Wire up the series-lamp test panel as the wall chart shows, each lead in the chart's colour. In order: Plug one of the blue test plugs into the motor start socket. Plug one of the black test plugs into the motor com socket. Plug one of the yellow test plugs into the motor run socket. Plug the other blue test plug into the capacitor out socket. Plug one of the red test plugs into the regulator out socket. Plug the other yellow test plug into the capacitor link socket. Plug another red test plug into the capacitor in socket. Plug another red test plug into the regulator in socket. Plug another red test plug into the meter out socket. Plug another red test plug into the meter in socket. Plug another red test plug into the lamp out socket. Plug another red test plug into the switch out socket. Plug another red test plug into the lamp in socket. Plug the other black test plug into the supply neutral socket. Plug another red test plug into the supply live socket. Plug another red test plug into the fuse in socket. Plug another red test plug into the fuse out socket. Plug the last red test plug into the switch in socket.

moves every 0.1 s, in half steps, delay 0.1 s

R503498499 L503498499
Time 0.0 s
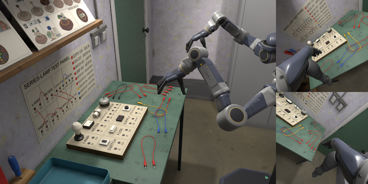C530 R587641616500600500405500530096t515488623i521606624m504606625r487607622l472604602e668629647 L536651507500600500595500470096t515512623i521394624m504394625r487393622l472396602e587646441

Lm500502500
Li498500500m500519499r500511501l500502501
Li496500500m500544485r500542494l502524507
Li495500500m501554462r502563467l506554496
Lm502539457r503549448l507560468
Li498500500m502516470r502521458l505537455
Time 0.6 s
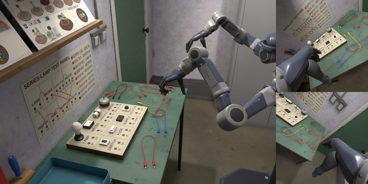C530 R587641616500600500405500530096t515488623i521606624m504606625r487607622l472604602e668629647 L536651507500600500595500470075t515512623i517395624m505448598r489451601l476440605e587646441

Lm501504488l501510466
Lm500501494
Lm500500496r500500498l500498495
Rm500498500 Lr500500498l500499497
Ri498500500m500481499r500489501l500498501 Lr500500498l501500498
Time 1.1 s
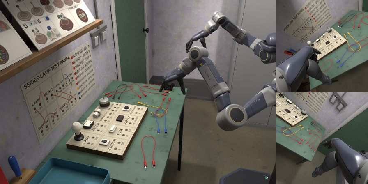C530 R587641616500600500405500530096t515488623i521606624m504606625r487607622l472604602e668629647 L536651507500600500595500470072t515512623i515394624m506456575r490460569l478461561e587646441

Ri496500500m500456485r500458494l502476507 Lr500500498
Ri495500500m502446462r502437467l506446496
Rm502461457r503451448l507440468
Ri498500500m502484470l505463455 Lr500499499
Rl501490466
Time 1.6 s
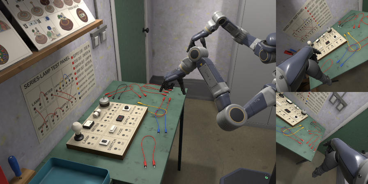C530 R588641616500600500405500530072t515488623i516604624m506545584r490540579l478540585e668629647 L536651507500600500595500470072t515512623i515394624m506456575r490460567l479461560e587646441

Rm500499494
Rt500501500i500499500m500500496r500501495l500501494 Lt500499500i500501500
Rt500509501i500491501 Lt500491502i500509502
Rt500514501i500488501 Lt500488501i500512501
Rt500514499i500485495 Lt500487499i500515496
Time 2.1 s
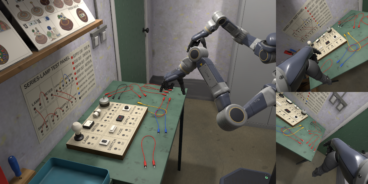C530 R587641616500600500405500530062t515494624i515599625m506544575r490540566l479539560e668629647 L536651507500600500595500470063t515507624i515401625m506456575r490460567l479461560e587646441

Rt500512493i500486489 Lt500489495i500512492
Rt500513485i500487483 Lt500489488i501513483
Rt501510485i501489488 Lt501488485i501511487
Rt501511489i501490494 Lt501490487i501510492
Rt501511495i501490499 Lt501487493i501510498
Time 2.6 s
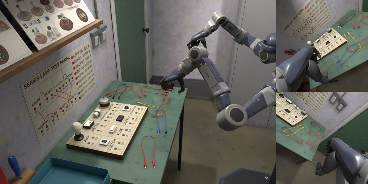C530 R587641616500600500405500530029t516515609i516576608m506544575r490540566l479539560e668629647 L536651507500600500595500470031t516486611i516424608m506456575r490460567l479461560e587646441

Rt501509498i501495500 Lt501486498i501510500
Rt501509500i501495500 Lt500495499i500502499m500500499r500500499l500500499
Rt500501500i500498499 Lt500492497i501506496m500500497r500500497l500499498
R505498498t500502498i501491496m500500497r500500498l500501498 L505498498t500501500i500503500m500501500r500500499l500499500
Rt500500499i500498500m500499500r499500500l500501500 Lt500500501m500500501r500500501l500500501
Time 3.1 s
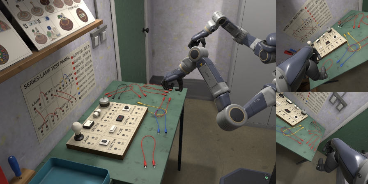C530 R588641616500600500405500530013t517527606i517567607m506544574r490540566l479539560e668629647 L536651507500600500595500470011t517471605i518435605m506456573r490460565l479461558e587646441

Rt500503501m500500501r500500501 Lt501500501
Rt500505499i500496499m500500501r500500499l501500500 Lt501493498i501507498m500500499r500500499l500500499
Rt501512496i502488495m500500497r500500497l501500497 Lt500499500i500501500m500500501r500499500l501500500
Rt500502500i500498500m500501500r500500499l500499500 Li500498500m500500501r500500501
Rt500496502i499506503m500500501r500500502 Lt500502501r500500501l500500501 B505501500
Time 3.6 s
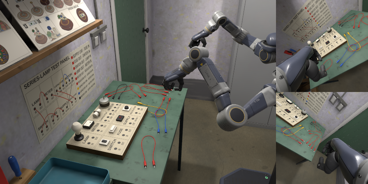C530 R588641615500600500405500530000t518535604i519556604m506543572r490540564l479539558e668629647 L536650506500600500595500470007t518469606i518438607m506457574r490459566l479461559e587646441

Rr500500502l500500502 B512502500
Rm500500501 B521503500
B529505500
B536506500
B541507501
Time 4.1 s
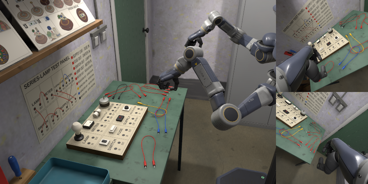C530 R578641617500600500405500530009t517529606i518565608m506544574r490540566l479539560e656629648 L526650508500600500595500470010t518470606i518435607m506457575r490460566l478461560e574646443

B546507501
B550508500
R503498499 B553508500
B554509501
B555509501
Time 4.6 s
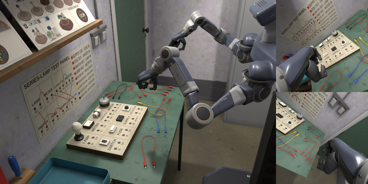C530 R551641621500600500405500530010t517529606i518565608m506544574r490540566l479539560e628629652 L499650512500600500595500470010t518470606i518435607m506457575r490460566l478461560e547646447

B554509500
B552508500
B548507501
B543507501
B537506500
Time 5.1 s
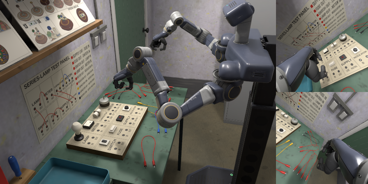C530 R522641625500600500405500530010t517529606i518565608m506544574r490540566l479539560e600629656 L470651515500600500595500470010t518470606i518435607m506457575r490460566l478461560e520646450

B531505500
B523504500
B515503500
B508501500
hold
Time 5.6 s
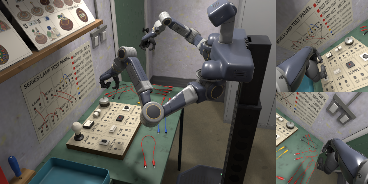C530 R508641626500600500405500530010t517529606i518565608m506544574r490540566l479539560e589629658 L457651517500600500595500470010t518470606i518435607m506457575r490460566l478461560e508646452

hold
hold
hold
hold
hold
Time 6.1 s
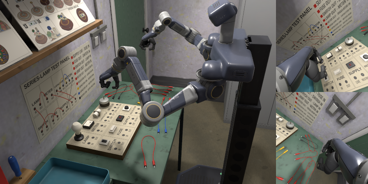C530 R509641627500600500405500530010t517529606i518565608m506544574r490540566l479539560e589629658 L457650517500600500595500470010t518470606i518435607m506457575r490460566l478461560e508646452

hold
hold
R509502478500498500500
R514506454
R518516426500494500500
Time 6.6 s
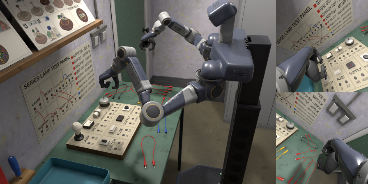C530 R509641623500600500404500529010t517529606i518565608m506544574r490540566l479539560e587629658 L457650517500600500595500470010t518470606i518435607m506457575r490460566l478461560e508646452

R521528403500492500500e466496489
R524536389500492500500e456492485
R526538384500492500500e443494480
R526542384500492500500e432494471
R526544384500492500500e426490465
